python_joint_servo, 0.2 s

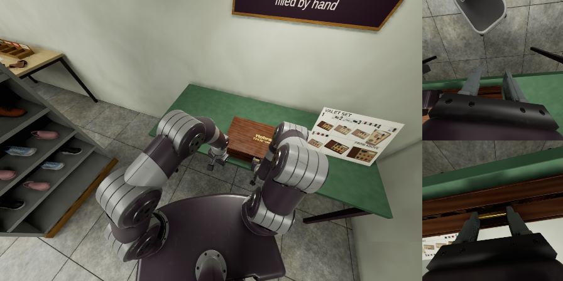R joints 31 25 78 92 -1 -64 -1, 355 -362 885, 65 -37 -66, 49 87 0, 60. L joints -46 25 37 87 0 29 0, 335 -93 976, 1 -1 -100, 71 70 0, 49. Torso joints 807. Base. Head -8 55. Camera 11 -12 1672, 57 -8 -82, -14 -99 0
right.servo_j([0.539, 0.442, 1.366, 1.606, -0.021, -1.120, -0.009])
right.gripper.move(0.060)
left.servo_j([-0.797, 0.445, 0.646, 1.526, -0.001, 0.513, 0.008])
left.gripper.move(0.049)
torso.move(0.807)
base.move(0.000, 0.000, 0.000)
head.move(-0.140, 0.960)

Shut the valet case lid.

right.servo_j([0.530, 0.465, 1.359, 1.583, -0.006, -1.104, -0.004])
right.gripper.move(0.052)
left.servo_j([-0.796, 0.446, 0.645, 1.524, -0.001, 0.515, 0.006])
